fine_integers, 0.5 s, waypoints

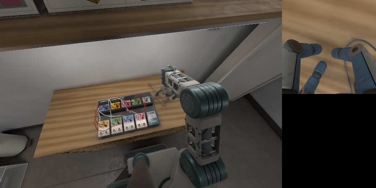R 240 523 45, 22 -14 -96, -82 51 -26, 113, tips 0 -33 157, 20 0 157, 0 99 154, -20 0 157. Base. Head 78 60. Camera -46 229 696, 10 49 -87, 98 -21 0
23984,52310,4506,-14480,26167,-3498,11283,0,-3271,15748,1992,0,15731,0,9912,15368,-2011,0,15690,0,0,0,13625,10480

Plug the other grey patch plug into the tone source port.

26596,49559,3667,-14506,26246,-3436,12326,0,-3277,15745,1980,0,15734,0,10957,14918,-1999,0,15693,3,1,-2,13621,10480
